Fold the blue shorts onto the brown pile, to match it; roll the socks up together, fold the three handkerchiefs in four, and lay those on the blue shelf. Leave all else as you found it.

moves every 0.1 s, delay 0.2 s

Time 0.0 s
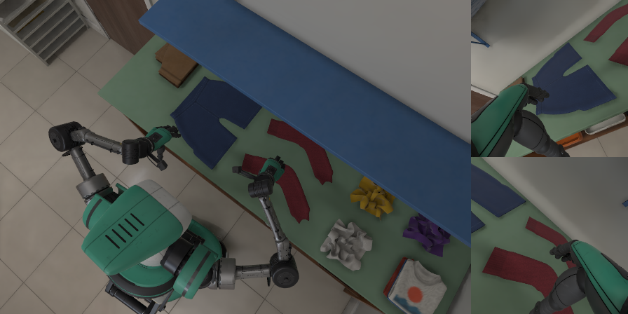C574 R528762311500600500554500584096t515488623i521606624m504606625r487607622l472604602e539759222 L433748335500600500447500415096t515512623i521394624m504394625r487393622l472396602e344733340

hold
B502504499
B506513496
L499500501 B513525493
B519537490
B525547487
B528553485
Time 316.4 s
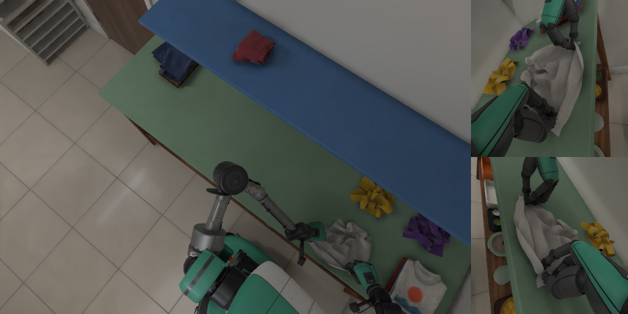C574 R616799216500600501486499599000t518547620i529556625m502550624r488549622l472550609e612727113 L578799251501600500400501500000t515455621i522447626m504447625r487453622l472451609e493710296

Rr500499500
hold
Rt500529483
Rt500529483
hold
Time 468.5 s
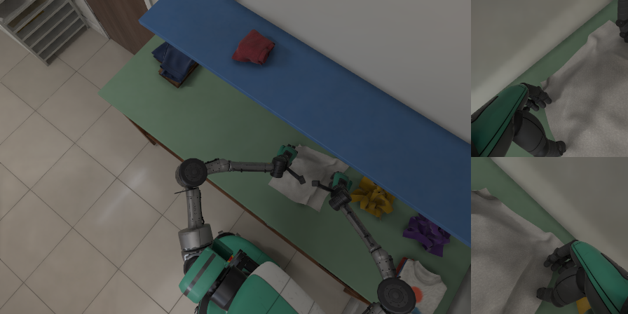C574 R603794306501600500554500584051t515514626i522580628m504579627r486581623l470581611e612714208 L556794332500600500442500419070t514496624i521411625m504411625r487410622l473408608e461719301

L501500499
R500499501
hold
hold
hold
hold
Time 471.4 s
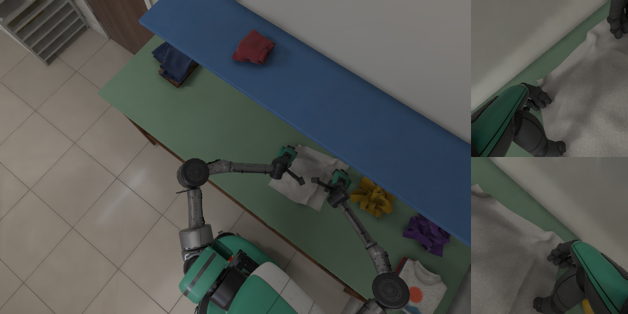C574 R604798308500600501557499582069t515505624i521589625m504589625r487590622l473591608e610718211 L557798332501600501443502418070t515496624i521411625m504411625r487410622l473408608e462721302

L500504500t501500501m500499501
Rt501499500
hold
Rm501502501
L499505500
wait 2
Rt500506500i500494500m500495500r500495500l500493501 Lt501498499i500506500m500505500r500505500l500505501
Ll500505501
Ri500494500r500495500l500494500 L500504500t501497500i500506500r500505500l500504500
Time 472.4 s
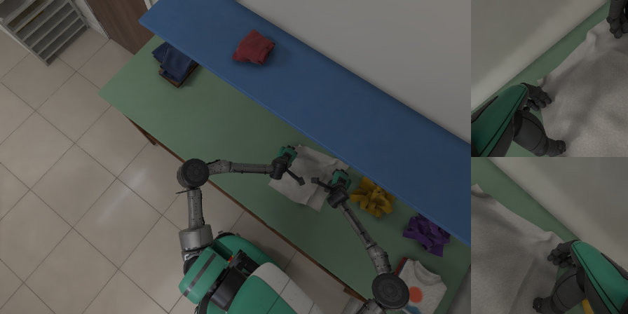C574 R604798308500600501557499582070t515504624i521589625m504589625r487590622l473591608e610718211 L556798332501600501443502418070t514495625i521411625m504411625r487410622l473408608e462721302

Rt500506500i500495500m500495500r500495500l500496500 Lt500494500i500505500m500505500r500505500l499500499
Rt500506500i500495500r500495500l500496500 Lt500493500i500505500r500505500l499498499
R499503499t500506500i500495500m500499500r500495500l500495500 L499504500i500505500m500505500r500505500l499497498
Rt500506500i500495500r500495500l500496500 Lt501494500i500505500r500505500
R500504499t501506500i500495500r500495500l500496500 Lt501493500i500505500r500505500l499496498
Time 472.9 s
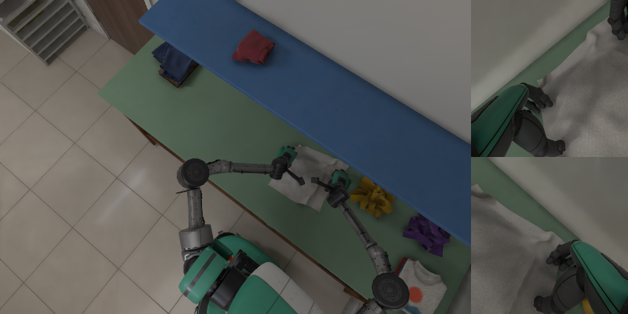C574 R604798308500600501557499582061t515507624i521579625m504588625r487581622l473580609e610718211 L557798332501600501443502418062t514493624i521420625m504412625r487419622l473418611e462721302

Rt501506500m500499500r500495500l500496500 Li500505500m500501500r500505500l499492498
Ri500495500r500495500l500496500 Li500505500r500505500
Rt500506500r500494500l500496500 L499505500t500494500i500505500r500505500
Rt500506500r500495500l500495500 Lt500494500r500505500
Rt500506500i500499500r500494500l500495500 L499505499499500501500i500506500r500505500
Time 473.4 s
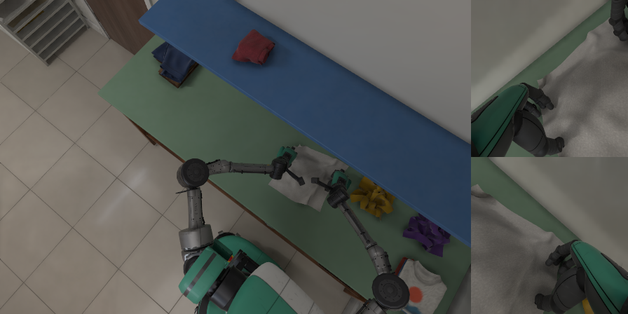C574 R604798308500600501557499582056t515511624i521577625m504588625r487573622l473573609e610718211 L557798332501600501443502418056t515490624i521425626m504412625r488427622l472411609e462721302

Rr500494500l500495500 Lt500494500i500501499r500505500
Rt500506500r500494500l500495500 L499504500t501495500r500505500
R500504500i500499500r500494500l500495500 Lt500495500r500505500
Rt500506500r500494500l500495500 Li500499500r500505500
Rt500506500i500499500r500494500l500495500 L500505500m500500501r500505500
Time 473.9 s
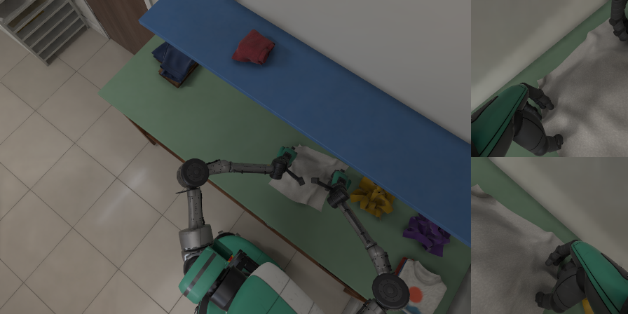C574 R604798308500600501557499582055t515513624i521577626m504588625r488564622l472566609e610718211 L556798332501600501442502418051t515485624i521426625m504412625r488434622l472410609e462721302

Rt500502500r500497500l500497500 Lt500495500r500506500
Rt501518498i500491499m500495500r500518500l500517500 L500504500r500506500
Rt503533491i500482496m500491499 Li500499500r500506500
Rt505545484i500476493m501487498r500514499l501513499 Lt501495500r500506500
Rt504535485i500480494m501486498r500499499l501499499 Lt501495500r500506500
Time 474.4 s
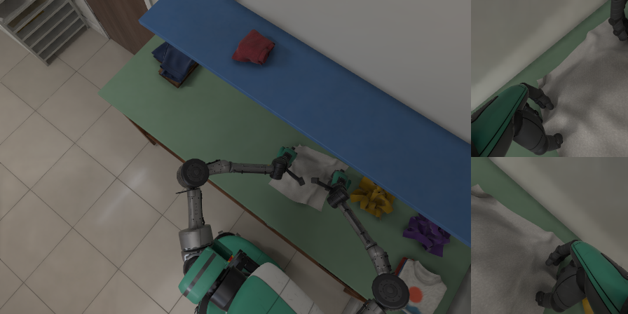C574 R604798308500600501557499582045t515519624i521574625m504585625r487568622l472570610e610718211 L556798332501600501443502418050t514483624i521426625m504411625r488443622l472410609e462721302

Rt502517493i500487497m500486499r500494500l500494500 Lt501499500r499500500
Rt502513494i499485496m500490499r500492500l500493500 Lt502483497i500507499m500505499r500476499
R500503500t502514494i499483495m500492499r500493500l500493500 L499504501t503467491i500516497m500509499l500501500
R500504500t502516492i499481494m500492499r500494500l500494500 Lt505457484i499521495m500513498l501502501
Rt503517491i499481493r500496500l500495500 Lt504469486i499518495m501515498r500498500
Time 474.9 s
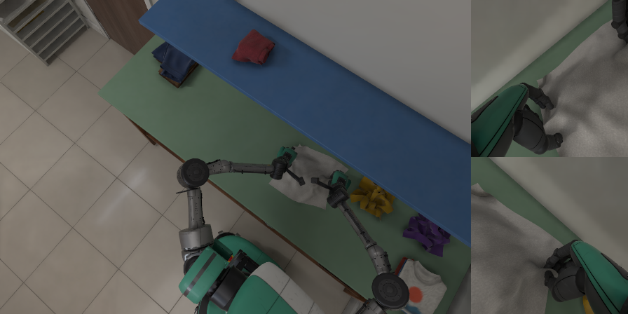C574 R604799308500600501557499582001t517549616i521560623m504570623r487568622l473570609e610718211 L557798332501600501443501418040t515476624i521429624m504413625r487435622l472410609e462721302

Rt503519490i498480492m500494499r500496500l500496500 L499504499t502484493i500513496m501514498r500505500l500502501
Rt503519490i497480492m500495499r500496500l500497500 Lt502486494i500515496m500510499r500508500
R498504500t503519489i497479492l500497500 Lt502485493i499517495m500507500r500507500l500501500
Rt504520489m500496499r500497500 L500504500t502483492i499519494m500505500r500506500l500499500
Ri495479491m500495499l500497500 L500505500t502482490i499520493m500505499r500505500
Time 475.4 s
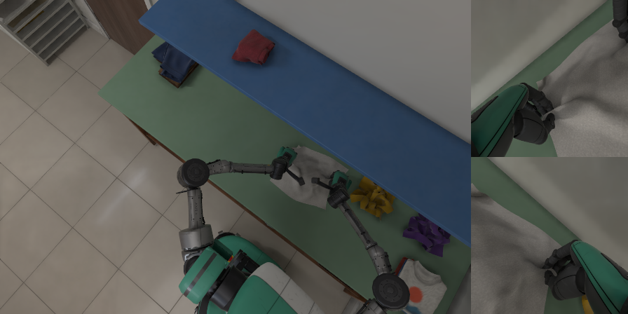C574 R605798308500600501558499582000t516551617i523559625m504563623r487561622l472563609e611718211 L556798332501600501442502418000t518450617i521439624m504432623r488431621l472413610e462721302

R499503500t505518490i492485494m500494499r500497500l500497500 Lt502481489i500521492m500504499r500504500
Rt505519489m500493498 Lt502480488m500504499r500503500
Ri493483493m501492498r500497500l500498500 L499504500t502479488i498522491r500502500
R500504500t505521487m501492497l500498500 Lm500504499r500502500
Ri494482491r500498500l500498500 Lt502478487
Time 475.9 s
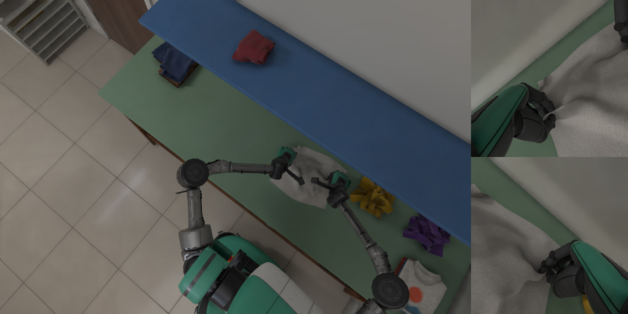C574 R604799308500600501557499582000t515553617i528551624m504563624r487557622l472559609e610718211 L556798333501600501443502418000t519451618i524440625m504436623r488438621l472413610e462721302

Ri499480490m501490497 L499505501i502523491
Ri501479490 Lr500501500
hold
R500504500t510522487m500490496r500499500l500499500 Lt506477487m501505499
hold
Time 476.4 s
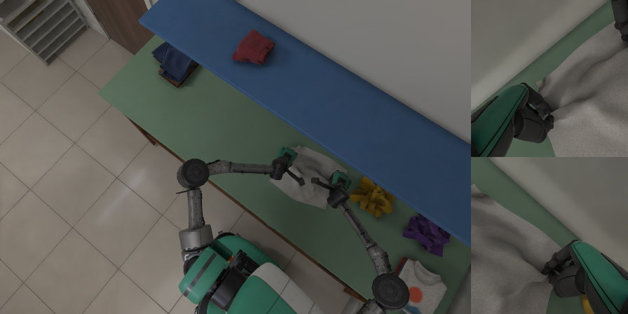C574 R604798308500600501557499582000t509553618i521552624m504564625r487555622l472557609e610718211 L557798332501600501442502418000t514451619i517440625m504436623r488440621l472413610e462721302

Lm500505498r500501500
Ri499480490 Li503524490m500506498
L498504502t506476486
L499504501
Ri499480490m501489496r500499500 Lr500501500
hold
Rt511523486
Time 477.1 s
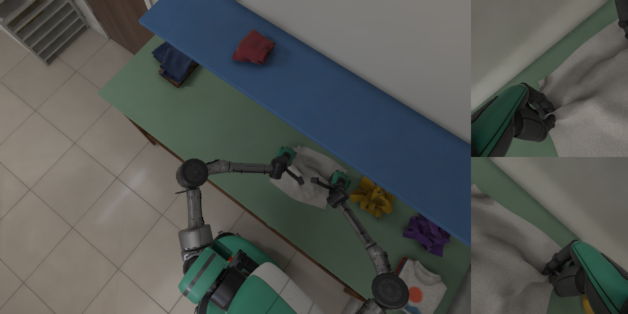C574 R604798308500600501557499582000t509554618i520552625m504564625r487554622l472556609e610718211 L556798333501600501443502418000t517451619i522440625m504436624r488441621l472413610e461721302

Rl500499500
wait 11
R500499500 L501500499
R501493499 L501494499
R501484499500500500500 L501485499500501500500m500506498
R501476499 L501477500t503475485i497525490
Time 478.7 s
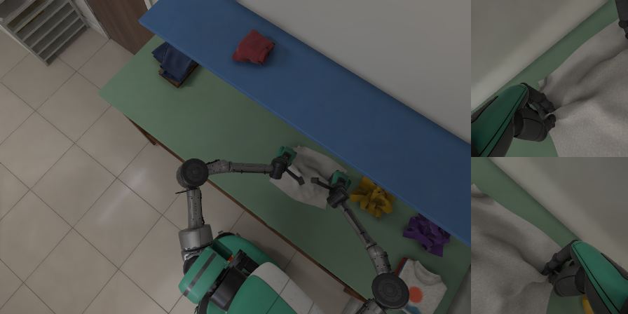C574 R604798308500600501557499582000t509554618i521552625m504564625r487553622l472555609e610718211 L556798332501600501443501418000t517451620i522440626m504436624r488442621l472413610e461721302

R500473498501500499500 L500474500501501500500r500501500
R500474496501500499500e502484492 L500474500501501499500i497525489
R499474496502500499500 L501475500501501499500t503474484i498526489m501506498r500502500e493489497
R499475496502500499500 L500475501502501499500
R499474495502500499500 L500474501502502499500
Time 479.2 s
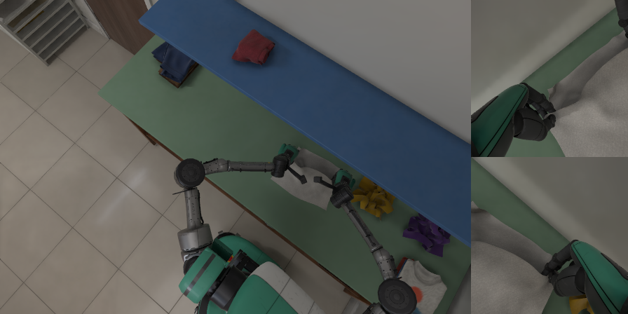C574 R604787307501600502557498582000t509554618i521551624m504564625r487553622l472555609e612712208 L557788332502600502441502419000t517451620i522440626m504438623r488442621l472413610e459718301

R498475494501500499500 L500475500t504475484i497527488
R498474494502500498500 L501474501501501499500r500501500
R498476494 L501475501502501499500
R497475494502501499500 L501475501502502498500
R497475494502501499500e499486491 L501475500502502498500e496492498
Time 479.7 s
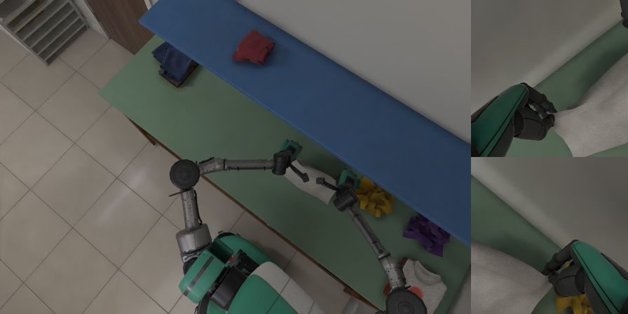C574 R604774305504600505557494582000t509554618i521551624m504564625r487553622l472555609e613705203 L557774333504600504440506420000t516450620i523440626m504440623r488444621l472413610e456714300

R497475493502501498500e499485491 L500475500502502499500m500505498e496491496
R497476493502501498500e499487491 L500476500502502499500e496492497
R497478493e499488491 L501478501502502498500
R497481493501500499500e500491492 L501481501502502498500
R498485495501500499500 L501486500
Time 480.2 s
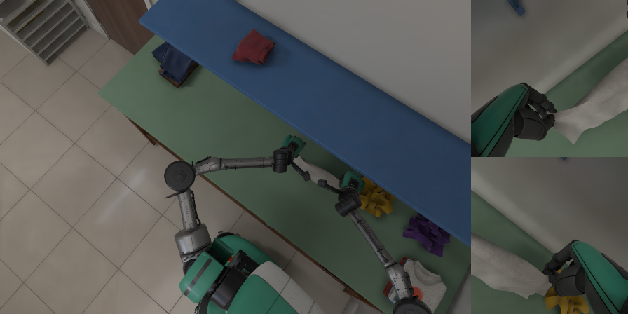C574 R602760301507599510558488581000t509554618i521551624m504564625r487553622l472555609e613698197 L557761333507599508437511423000t516450620i523440626m504440623r488444621l472413610e453710298

R498490497 L500490500
R499495498 L500495500
L500498501501500500500
hold
hold
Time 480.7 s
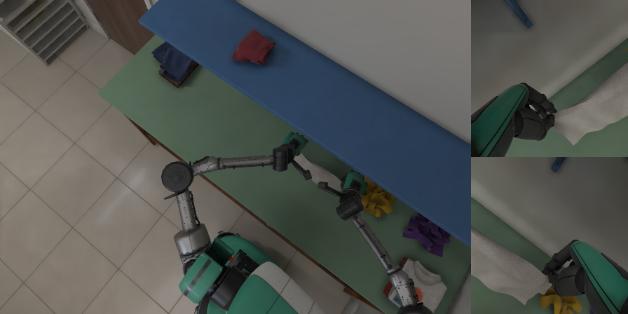C574 R601755299508599511558487580000t509554618i521551624m504564625r487553622l472555609e613696195 L558755333508599509436513424000t516450620i523440626m504440623r488444621l472413610e453709297

hold
hold
hold
hold
hold
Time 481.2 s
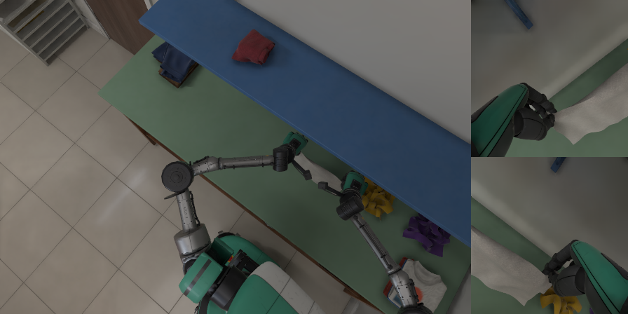C574 R601755299507599511558487580000t509554618i521551624m504564625r487553622l472555609e613696195 L558755333508599510436513424000t516450620i523440626m504440623r488444621l472413610e453709297

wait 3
R504500496501502500500 L508499499500502500500
R508500492501504499500 L516500499500504499500
R512501487501506499500 L525501499500507499500
R513502485501508499500 L530502499501508499500
R513503485501509499500 L531503498501509499500
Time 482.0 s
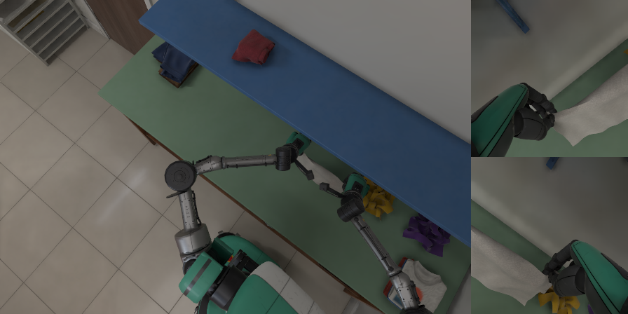C574 R603755297509599511561486578000t509554618i521551624m504564625r487553622l472555609e614696194 L562755333509599510433513427000t516450620i523440626m504440623r488444621l472413610e455708298

R512503485500509499500e502496492 L527504497501509499500
R509505486500508499500e500495494 L522504497501509499500
R507505487501508499500 L519505497501509498500
R504507488501508499500 L515507497501509498500
R503507490501509499500 L511507498501509498500e506502502
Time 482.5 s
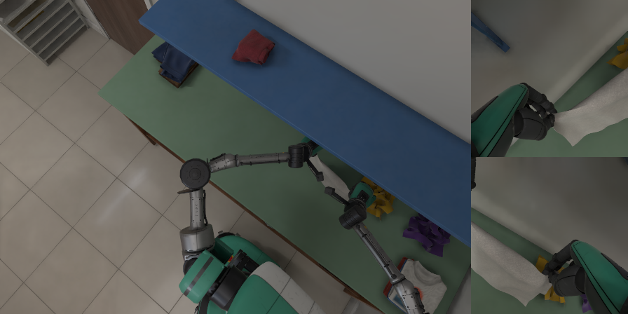C574 R609757290512599511571484568000t509554618i521551624m504564625r487553622l472555609e615694189 L576757332512599509422515439000t516450620i523440626m504440623r488444621l472413610e466709300

R500508491500509499500 L507508498501509499500
R498509492501508499500 L504509499501509499500
R495513493501505498500 L499512498501506498500
R493516494501501498500 L495515496501503497500
R491519495502499497500 L492518494501501496500
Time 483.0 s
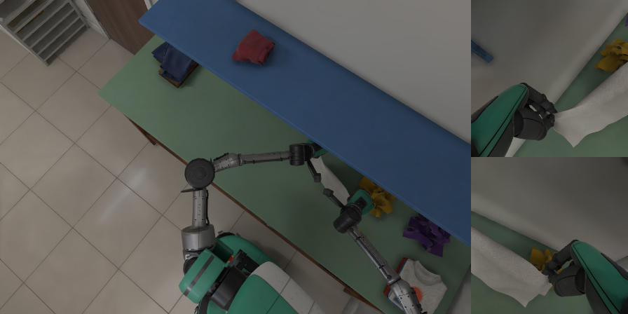C574 R609762284515598511581481556000t509554618i521551624m504564625r487553622l472555609e615695190 L581762331516598509414518452000t516449620i523440626m503440623r488444621l472413610e468712301

R491520494502499497500 L490520493502501496500
R489519493502499497500e498503507 L488520492502501496500
R489517493503499497500e497502507 L488518492502501496500
R488516493503499497500 L488516492501501496500
R488517492502499497500 L488516491501501497500
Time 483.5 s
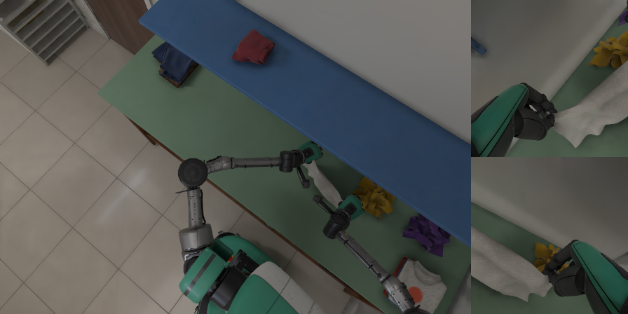C574 R605771282520597514579475557000t509554618i521551624m504564625r487553622l472555609e615697192 L576771328522597511414525455000t516449620i523440626m503440623r488444621l472413610e462716301

R487516492502499497500 L487516491502501497500
R487515491503499496500 L487515491502501496500
R486515491503500496500 L486514491501501496500
R486515491502500497500e494504512 L486514491501501496500e483510496
R486514491502499497500e493504513 L486514491502501497500e484510496
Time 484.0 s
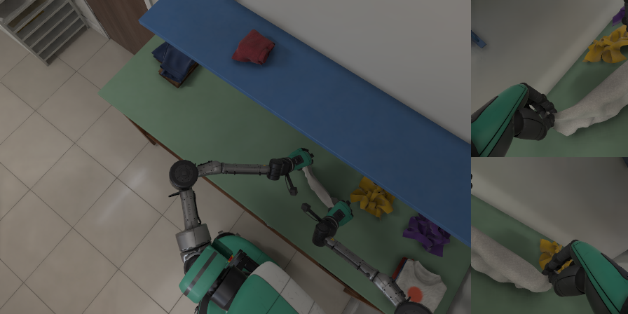C574 R599779278526595519576468557000t509554618i521550624m504564625r487553622l472555609e614699196 L570779324528595514416532457000t516449620i523440626m503440623r488444621l472413610e454723300

R486514490503499497500e493505513 L485515490502500497500e483512495
R486514490503499497500 L485513490502500496500
R485513490503499497500 L485514490502501496500
R485513490502500496500 L485513490502501496500
R485514490502500496500 L485513490502501496500
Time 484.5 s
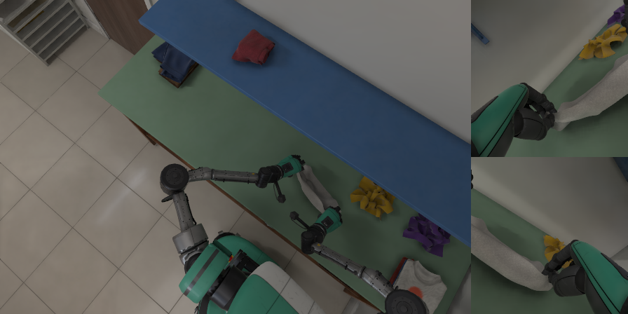C574 R591788273531592525573460556000t509554618i521550624m504564625r487553622l472555609e611703204 L562787319535592517418539459000t516449620i523440626m503440623r488444621l472413610e443730297

R485513490503499497500 L485512490501501496500
R484511490503499497500e499522511 L484511490501501496500
R483510489502499497500e502528509 L484510489502501497500
R483509489502499497500e502530508 L484509489502501497500
R485507490502499498500e500528506 L485507490501501497500
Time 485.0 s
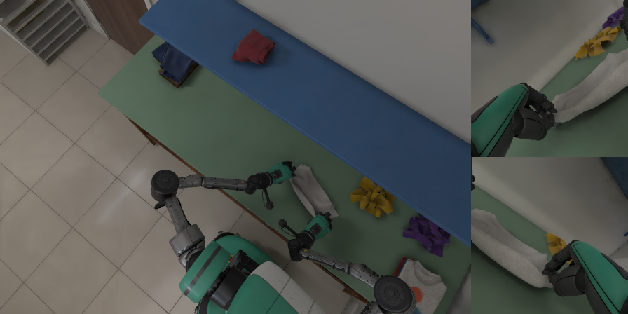C574 R584793269536589528570454555000t509554618i521550624m504564625r487553622l472555609e608709210 L555793315541589519420546461000t516449620i523440626m503440623r488444621l472413610e435735294

R487506491502500498500e502526504 L486506491
R490504493 L489504493501500498500
R492503495501499499500 L492503495
hold
hold
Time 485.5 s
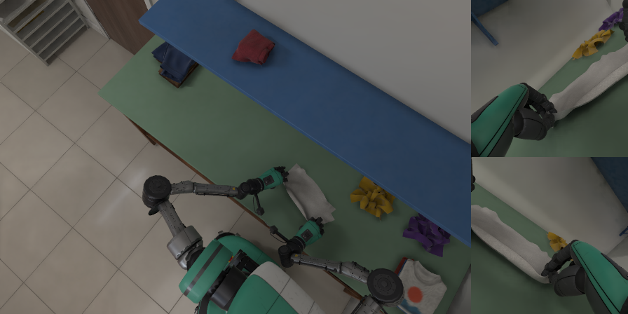C574 R578797265539587531568450554000t509554618i521550624m504564625r487553622l472555609e609722213 L548796311545587521421550463000t516449620i523440626m503440623r488444621l472413610e428737289

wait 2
R499499499t510522486 Lt505475485i497526488
R499498499t509510494i499491495m500493497r500505500l500505501 L499499500t503487493i497517493m501500500r499495501l500501500
R499498499t507485504i500510500m500503499r500512500l499511501 L498498499t501511502i499500498m501492501r499489501l501507501
R499498499t506468507i500517501m500509500r500516500l500519500 L498497499t500529505i500487499m501487502r500486500l501510500
R498498499t507463507i500525502m500510500 L499497499t501533505i500485499m500487502r500489500l500507499
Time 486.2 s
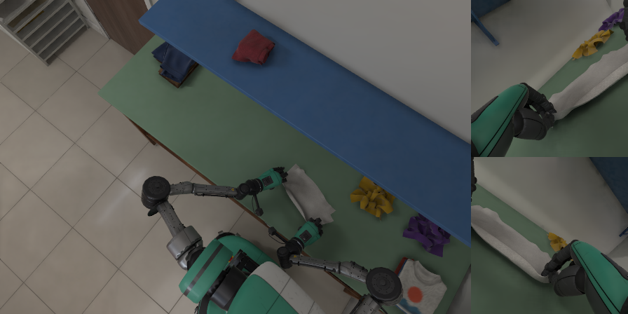C574 R577796264539587532567450554000t509554618i521550624m504564625r487554622l472556609e609722214 L548796310545587521422550463000t515449620i521440627m503439623r488443622l472413610e427737288

R498498499t506470504i500521501r500511500l501510499 L499498499i500486500m500493501r501495499l499502498
R498498499t501490500i500509500m500502500 L498498498t500509500i500495500r500494500l499497499
R498498498i500501500r500504500 L498498498t500501500l500499499
R497498498i500498500l500501500 L497497498i500501500
R497497498 L497497498
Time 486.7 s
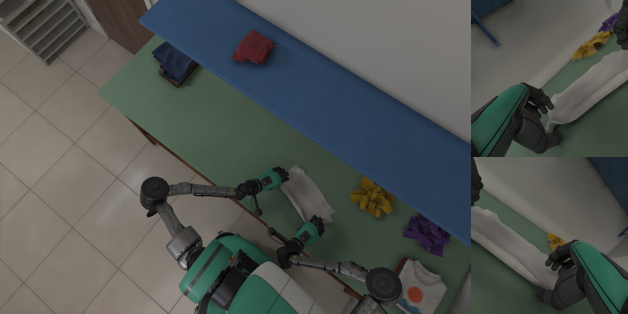C574 R576795264539586532567450554041t516519624i521576625m504575625r487574622l472576609e609722214 L547795310545587521421550463041t515481624i521425625m504425625r488428622l472423610e426737287

R497497498t500501500 L497497498
R497497498 L497497498
hold
hold
hold
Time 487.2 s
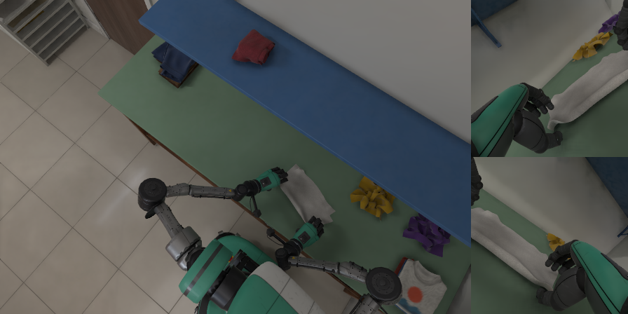C574 R575794263539587532567450554041t516519624i521575625m504574625r487575622l472577609e608722214 L545794309545587521422550463040t515481624i521426625m504425625r487425622l473423609e424736286

R497497498499498501500t499497500i500503500m500504500r500504500l500504500 L497497498499498501500t500503500i500497500m500497500r500497500l500497500
R493493496498496502500t499491500i500509500m500509500r500509500l500509500 L494493496498496503500t500508500i500492500m500492500r500492500l500492500
R492489495497494504500t500491500i500509500m500509500r500509500l501507500 L493489495497494505500t500510500i500490500m500491500r500491500l500490500
R493487495495492505500t500493500m500506500 L494487495497492507500
R497486497494490505500l500503500 L497486497496491508500
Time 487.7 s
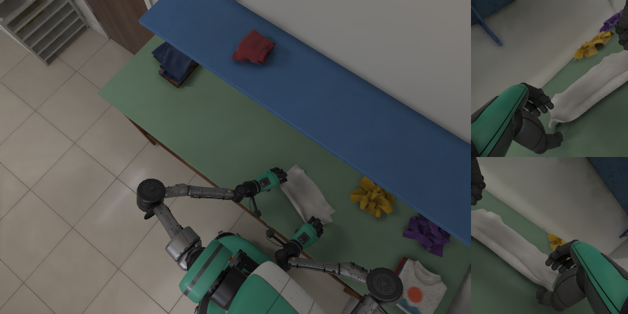C574 R573793262537587531566451557048t515516624i521578625m504578625r487579622l472581609e609721213 L544793308543588521422548460047t515484625i521423625m504422625r487422622l473420609e423735285

R501486499494488505500e514478475 L500486499495490507500t500501500
R503486501494488505500 L502486500495490507500
R503487501494488505500 L502487500495490507500
R503488501495489504500 L501488500496491506500
R504489502496491503500 L501490500496492505500
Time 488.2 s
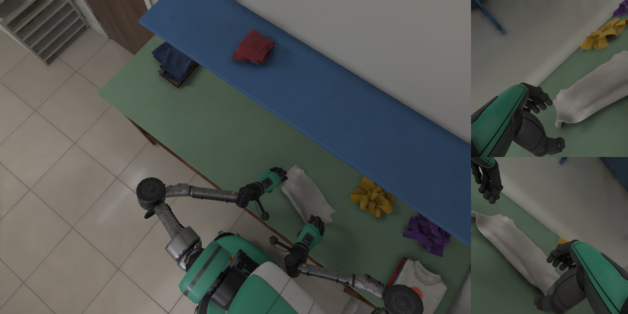C574 R571786261522593527557464574060t515509624i521584625m504584625r487584622l472587609e617710199 L542785307527594519425533443060t515491625i521415625m504416625r487415622l472413609e427733288

R503491502497493503500 L501492500497494504500
R503494502498495502500 L500494500498496503500
L500496500499498502500
L500498500500499501500
R500499500500500501500
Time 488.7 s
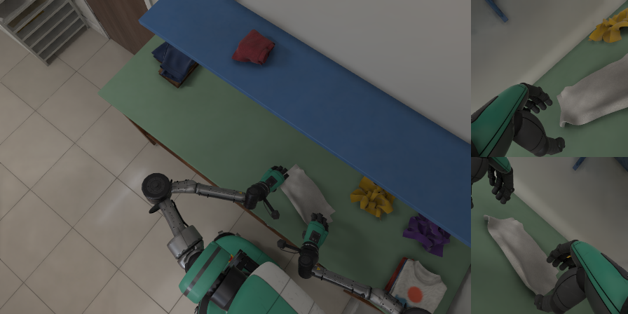C574 R573782262515596524548472583060t515509624i521584625m504584625r487585622l472587609e621707190 L542781307518597516430525433060t515491625i521415625m504416625r487415622l472413609e430732291

hold
hold
hold
hold
R500501500
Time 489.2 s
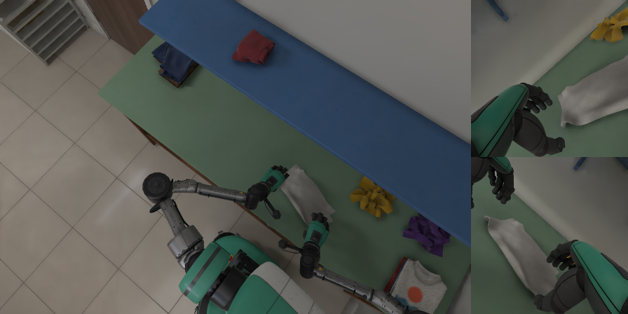C574 R573781262514596524548472583060t515509624i521584625m504584625r487584622l472587609e621707190 L542781307518597517430524433060t515491625i521415625m504416625r487415622l473413609e431732291

L500500500
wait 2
R504499502499497500500t500497500i500503500m500503500r500504500l501501500 L500499500499498500500t500503500i500497500m500497500r500496500
R508499506498494501500 L500499500499495500500
R514498510498490502500i500503500m500503500l500502500 L501498499498493500500m500497500
R516498513498486503500e509496471 L502498498498491500500
